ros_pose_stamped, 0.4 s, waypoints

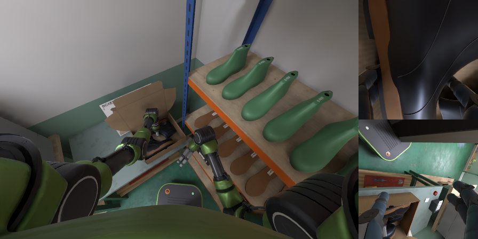R 309 -7 1061, -44 48 -76, -72 32 62, 110, tips 0 -64 151, 12 69 147, -12 59 147. L 581 234 848, 27 15 -95, -89 -35 -31, 89, tips 0 54 145, 12 -57 146, -12 -49 147. Base. Camera 103 6 1816, 52 4 -85, 7 -100 0
right_pose: {position: {x: 0.3087, y: -0.0073, z: 1.0614}, orientation: {x: 0.477, y: -0.808, z: -0.339, w: 0.073}}
right_gripper: {position: 0.1104}
right_thumb: {thumb_x: 0.0000, thumb_y: -0.0637, thumb_z: 0.1506}
right_index: {index_x: 0.0115, index_y: 0.0687, index_z: 0.1470}
right_middle: {middle_x: -0.0115, middle_y: 0.0589, middle_z: 0.1472}
left_pose: {position: {x: 0.5812, y: 0.2341, z: 0.8482}, orientation: {x: -0.818, y: 0.554, z: -0.073, w: 0.139}}
left_gripper: {position: 0.0895}
left_thumb: {thumb_x: 0.0000, thumb_y: 0.0538, thumb_z: 0.1450}
left_index: {index_x: 0.0115, index_y: -0.0565, index_z: 0.1462}
left_middle: {middle_x: -0.0115, middle_y: -0.0491, middle_z: 0.1466}
base: {forward: 0.0000, left: 0.0000, turn_left: 0.000}

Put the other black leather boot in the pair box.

right_pose: {position: {x: 0.3081, y: -0.0075, z: 1.0616}, orientation: {x: 0.477, y: -0.808, z: -0.339, w: 0.072}}
right_gripper: {position: 0.1109}
right_thumb: {thumb_x: 0.0000, thumb_y: -0.0645, thumb_z: 0.1506}
right_index: {index_x: 0.0115, index_y: 0.0686, index_z: 0.1470}
right_middle: {middle_x: -0.0115, middle_y: 0.0590, middle_z: 0.1472}
left_pose: {position: {x: 0.5810, y: 0.2341, z: 0.8453}, orientation: {x: -0.818, y: 0.554, z: -0.075, w: 0.137}}
left_gripper: {position: 0.0750}
left_thumb: {thumb_x: 0.0000, thumb_y: 0.0409, thumb_z: 0.1446}
left_index: {index_x: 0.0115, index_y: -0.0460, index_z: 0.1476}
left_middle: {middle_x: -0.0115, middle_y: -0.0392, middle_z: 0.1466}
base: {forward: -0.0001, left: 0.0002, turn_left: 0.000}
